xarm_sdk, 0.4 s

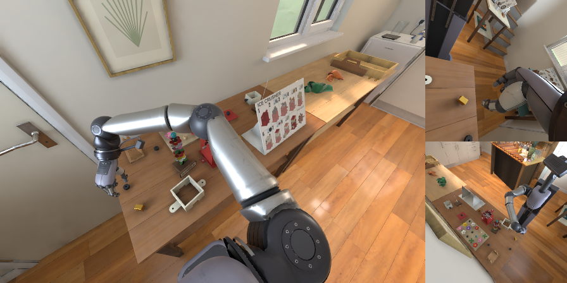R 451 90 215, -1 0 -100, -72 69 0, 22, tips 13 15 104, 13 63 106, 5 37 62, -8 34 56. Base. Head -35 50. Camera 115 -45 685, 53 -37 -77, -57 -82 0
arm.set_servo_cartesian([450.8, 90.4, 214.7, 179.7, -0.3, -133.7])
arm.set_gripper_position(234)
arm.move_thumb(12.6, 15.1, 104.3)
arm.move_index(12.6, 63.3, 105.6)
arm.move_middle(5.3, 36.6, 62.4)
arm.move_ring(-8.2, 33.8, 55.6)
base.move(0.0, 0.0, 0.0)
head.move(-35.0, 49.9)

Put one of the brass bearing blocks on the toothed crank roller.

arm.set_servo_cartesian([448.7, 105.7, 103.3, 180.1, -0.2, -132.2])
arm.set_gripper_position(236)
arm.move_thumb(12.6, 14.9, 104.3)
arm.move_index(13.1, 63.5, 105.3)
arm.move_middle(5.2, 36.6, 62.3)
arm.move_ring(-8.2, 33.7, 54.9)
